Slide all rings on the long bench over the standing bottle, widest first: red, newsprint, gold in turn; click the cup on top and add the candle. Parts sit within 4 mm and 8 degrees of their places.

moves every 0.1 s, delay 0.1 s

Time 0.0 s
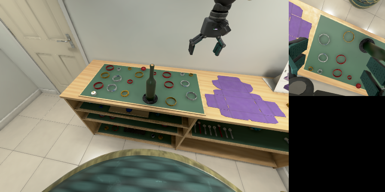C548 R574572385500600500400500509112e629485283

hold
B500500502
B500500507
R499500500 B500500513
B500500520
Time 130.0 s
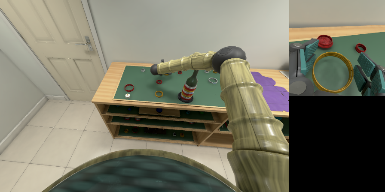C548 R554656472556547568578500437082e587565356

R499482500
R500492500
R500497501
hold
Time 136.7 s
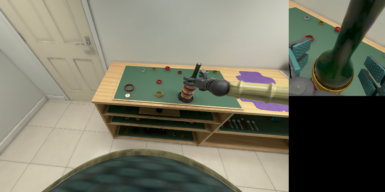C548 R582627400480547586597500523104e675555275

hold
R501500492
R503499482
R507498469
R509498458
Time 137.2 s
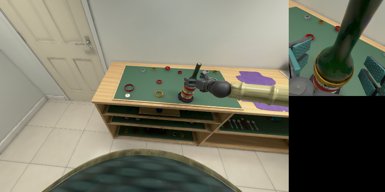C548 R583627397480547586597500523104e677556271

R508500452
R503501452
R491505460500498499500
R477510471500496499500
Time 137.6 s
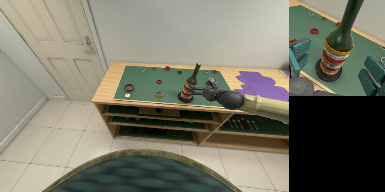C548 R586627377480546586597500523104e683565251

R462514485499495500500
R453517495499494500500
R448518501500494500500
R448517503500494500500
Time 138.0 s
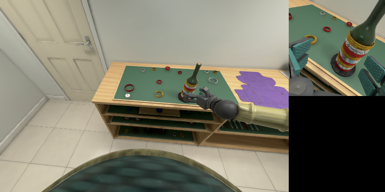C548 R572632369474547585596500529104e681564259

R448516507500494500500
R448515512500495500500
R448513516500495500500
R449511519500495500500
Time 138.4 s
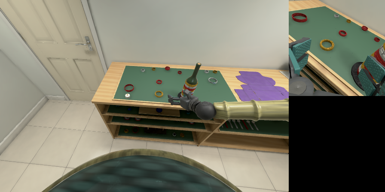C548 R550640372468547582593500536104e670561288

R452509523500496500500
R454508526499497501500
R455507528500497500500
R455507528500497500500
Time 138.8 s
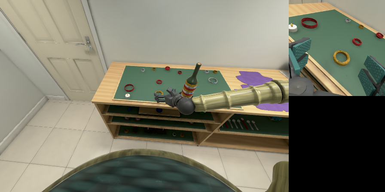C548 R529644382463547580591500542104e654561313

R455506528500497500500
R455506529500497500500
R456507529500497500500
R456507529500497500500e458502531
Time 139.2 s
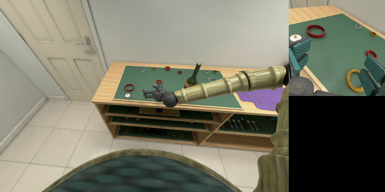C548 R509647395460547578589500546104e636562331

R456507529500497500500e459502528
R456506529500497500500e457504526
R457506529500497500500e459505523
R458506529e460506521
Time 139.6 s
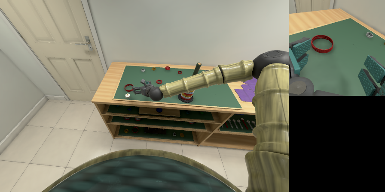C548 R490651407456547576587500550104e617563344

R463506525500498500500e464505517
R468504521501498500500
R478503516501498500500
R487502511
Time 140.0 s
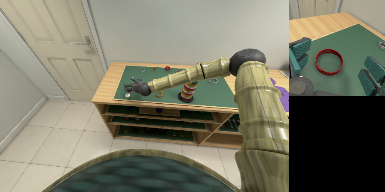C548 R471653419453547575585500553104e599566352

R496500506
hold
hold
hold
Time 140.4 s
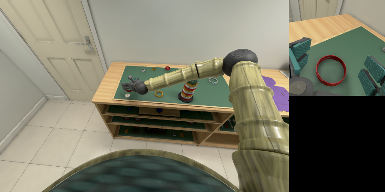C548 R469654421453547575585500553104e598567353

hold
R500500500
R498503502
R496509506
R494515509
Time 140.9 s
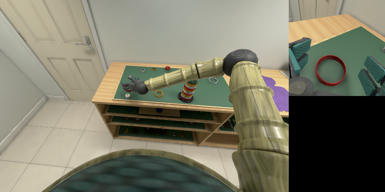C548 R469654421453547575585500553104e597567353

R494519510
R495519509
R497516505
R499511501
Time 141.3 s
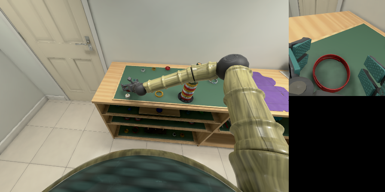C548 R467662425453547575585500553104e594574355

hold
R500500500
hold
R500500500500500500477
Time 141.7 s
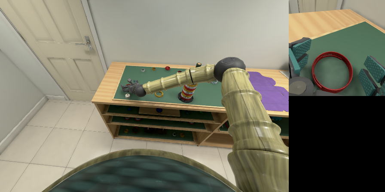C548 R466665426453547575585500553104e593576355

R500500500
hold
hold
hold
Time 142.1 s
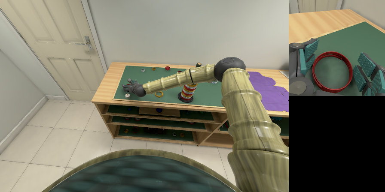C548 R466665426453547575585500553083e593576355

hold
R500496500
R500488500
R499478500
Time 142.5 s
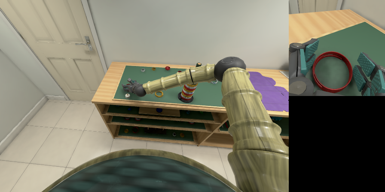C548 R467664426453547575585500553082e593576355

R499470499
R499470499e500471498
R500477500
R500487500
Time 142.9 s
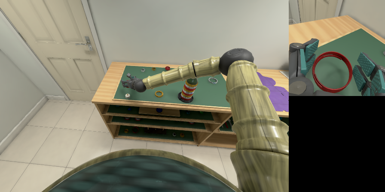C548 R466652426453546575585500553082e594567354

R500495500
hold
hold
hold
R506495498
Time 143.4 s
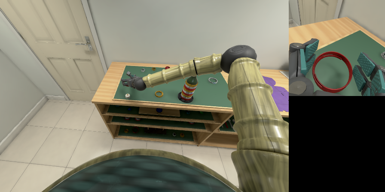C548 R466650426453547575585500553082e594563354

R515489496500501500500
R527481494500502500500
R537475492500503500500
R542470491500504500500
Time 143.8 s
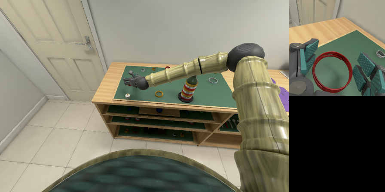C548 R473645424454547575585500552082e600560351

R544469490500504500500
R544468491500504500500e535469475
R545468491500504499500e535467472
R545467491500504499500
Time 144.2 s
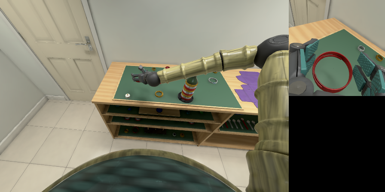C548 R491632420458546578588500547082e616548342

R545468490499504500500
R544468491499504500500
R544468491500504500500
R544468490500504500500
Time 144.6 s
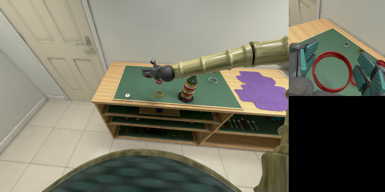C548 R511618416463547580591500542082e631537328

R545467490500504500500
R545467491500504499500
R545468491500503499500
R545468491500504500500e524479455
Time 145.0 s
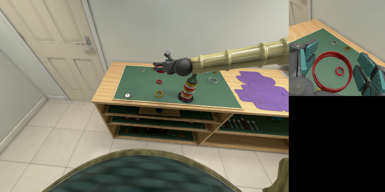C548 R530605412467547582593500537082e644529311

R545468490500504500500e522480454
R545468490499504500500e521483454
R545469490499504500500e520486454
R548473490500505499500
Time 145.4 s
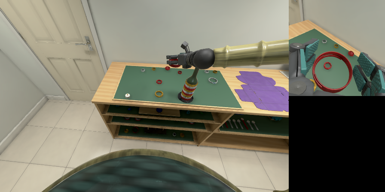C548 R550591407472547584595500532082e655521291

R550479490500505499500
R549486490500504500500
R546493490500504500500
R536499492500504499500
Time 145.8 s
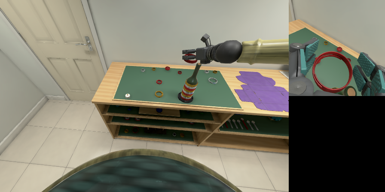C548 R570582403477547585596500526082e664521272

R525503495500503499500
R512505499
R504505500
hold
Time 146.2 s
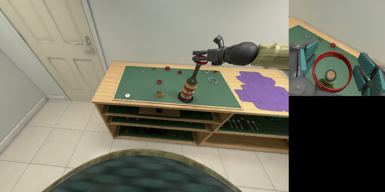C548 R582584400480547586597500523082e670525263

hold
hold
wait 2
R499500500
hold
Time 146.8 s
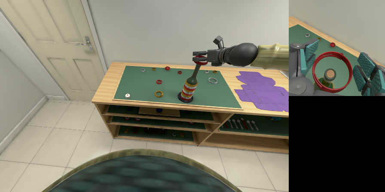C548 R582584400480547586597500522082e669525263

hold
R498508501
R498518501
R499532501
R500543500
